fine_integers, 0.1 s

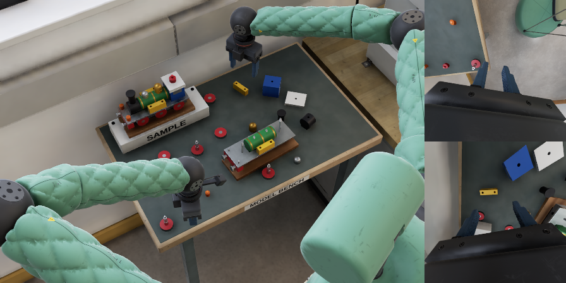R 868 -490 139, 0 0 -100, -97 -24 0, 74. L 555 11 173, 1 0 -100, -82 58 -1, 31. Base. Camera -73 438 1552, 45 -37 -81, -67 -74 -4
86808,-48996,13907,-24674,19410,-35,7383,55544,1120,17280,-14395,27867,-59,3081,0,0,0

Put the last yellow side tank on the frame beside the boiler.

88572,-49979,9766,-23535,20778,-12,7383,55564,1128,17258,-14399,27871,-61,3081,3,0,-1
